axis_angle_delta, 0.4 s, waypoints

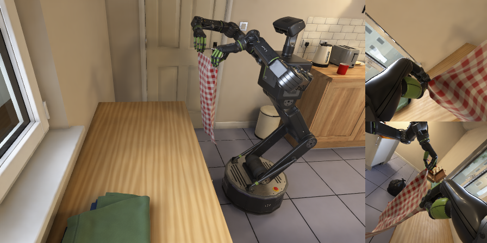R 527 -150 1222, 2 38 -93, 4 92 38, 0, tips 14 56 118, 22 46 122, 3 59 127, -13 50 122, -28 52 109. L 524 142 1222, 37 -4 -93, -92 9 -37, 0, tips 12 -52 119, 21 -54 125, 4 -58 126, -12 -50 122, -28 -52 109. Base. Camera 929 1305 1574, -18 -84 -51, -98 17 5

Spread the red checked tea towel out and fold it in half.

right position: 0.0 0.0 0.0; rotation: 0.14 0.10 -0.99 0.4; thumb: 0.6 2.0 -1.4; index: -0.3 -1.1 -0.6; middle: 0.2 -1.6 -0.8; ring: 0.0 0.1 0.0; little: 0.0 0.0 0.0
left position: 0.0 0.0 0.0; rotation: 0.17 -0.63 0.76 0.1; thumb: 0.9 -2.4 -1.5; index: -0.2 2.0 -1.0; middle: 0.0 1.2 -0.6; ring: 0.0 -0.1 0.0; little: 0.0 -0.1 0.0
base: -0.1 -0.1 0.0
